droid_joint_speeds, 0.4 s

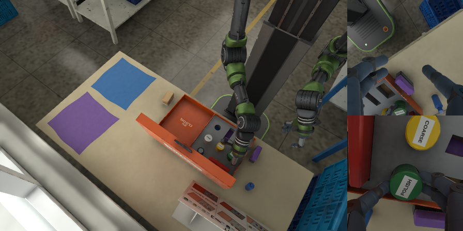R joints -42 12 80 -16 -56 -153, 484 111 857, -2 1 -100, -94 -34 1, 44, tips 0 -31 145, 12 30 146, -12 31 147. L joints -1 -34 137 -30 -77 -129, 291 272 951, 0 0 -100, 65 76 0, 55, tips 0 37 146, 12 -35 146, -12 -35 147. Torso joints 725. Base. Camera 949 88 1964, -37 -27 -89, -60 80 1

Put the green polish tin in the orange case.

[0.00, 0.01, -0.05, -0.01, 0.05, 0.02, 0.77, 0.000, 0.000, 0.000, 0.000, 0.000, 0.000, 0.000, 0.000, 0.000, 0.00, 0.00, 0.00, 0.00, 0.00, 0.00, 0.56, 0.000, 0.000, 0.000, 0.000, 0.000, 0.000, 0.000, 0.000, 0.000, 0.000, 0.000, 0.000, 0.000]
